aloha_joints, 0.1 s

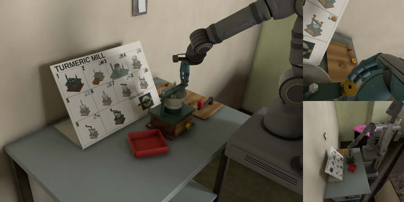R joints -18 2 10 123 -46 52 100, 429 83 180, -1 1 -100, 72 -69 -1, 32, tips 12 17 104, 18 61 105, 3 62 105. Torso joints 537. Base. Camera -87 907 640, 55 -67 -50, -76 -65 5
[-0.308, 0.038, 0.175, 2.139, -0.802, 0.914, 1.741, 0.40, 0.012, 0.017, 0.104, 0.018, 0.061, 0.105, 0.003, 0.062, 0.105, 0.537, 0.000, 0.000, 0.000]

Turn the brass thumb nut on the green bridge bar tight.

[-0.265, -0.115, 0.085, 2.306, -0.726, 0.499, 1.146, 0.40, 0.012, 0.016, 0.104, 0.018, 0.061, 0.105, 0.003, 0.062, 0.105, 0.537, 0.000, 0.000, 0.000]
